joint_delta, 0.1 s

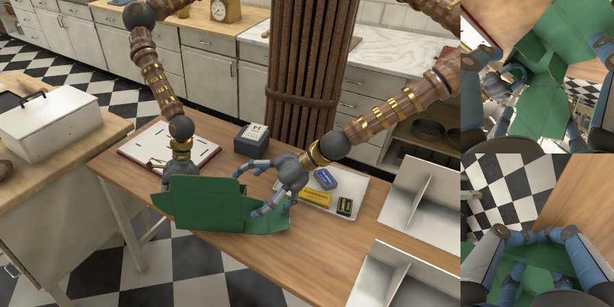R joints 36 79 -125 87 56 -43 -79, 774 -193 33, 36 6 -93, -83 48 -29, 10, tips 0 -16 173, 13 -3 172, -3 14 172, -15 3 172. L joints 41 87 -131 100 127 -4 -56, 689 52 130, 27 -69 -67, -18 65 -74, 190, tips 0 119 172, 91 0 179, 0 -91 179, -92 -1 179. Torso joints 518. Base. Camera 1334 275 863, -69 -33 -65, -41 91 -3

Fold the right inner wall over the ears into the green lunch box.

R499499500500499499501490t500501499i494506497m505492495r506495497 L491581468547504509536447t500460508i479500501m500521501r519501502 B500500500
